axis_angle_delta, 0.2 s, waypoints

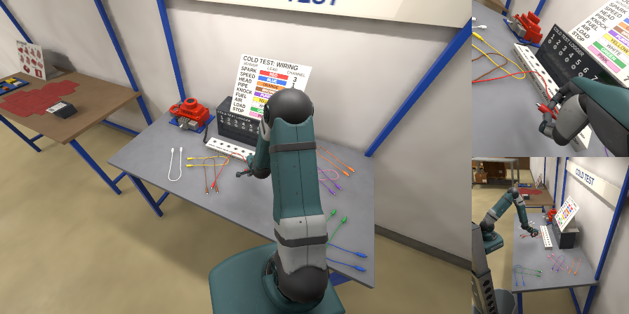R 557 -58 89, 14 5 -99, 96 -24 12, 2, tips 18 33 107, 19 55 110, 6 45 62. Base. Head -15 49. Camera 15 153 856, 64 -17 -75, -26 -97 0

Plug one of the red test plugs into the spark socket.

position: -3.1 -0.8 -4.4; rotation: 0.58 0.23 -0.78 10.9; gripper: 0.0; thumb: 0.0 0.9 -0.5; index: 0.1 -1.1 -0.6; middle: 0.0 0.0 0.0
base: 0.0 0.0 0.0
head: 0.0 0.1
